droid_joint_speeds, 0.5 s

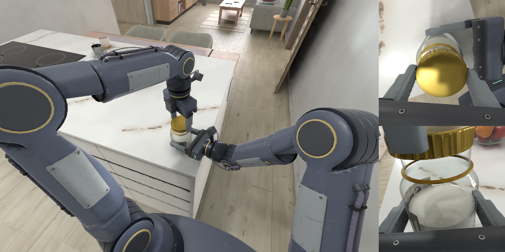R joints -35 51 -6 113 125 53 14, 411 207 56, 21 96 -18, 98 -21 0, 83. L joints -17 10 -2 97 -19 79 173, 407 197 150, 0 0 -100, -45 -89 0, 69. Torso joints 526. Camera 46 29 578, 62 23 -75, 35 -94 0

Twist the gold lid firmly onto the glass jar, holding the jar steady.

[0.00, 0.00, 0.00, -0.01, -0.01, 0.00, 0.01, 0.40, 0.02, 0.03, -0.02, 0.07, -0.01, -0.10, 0.00, 0.48, -0.001]
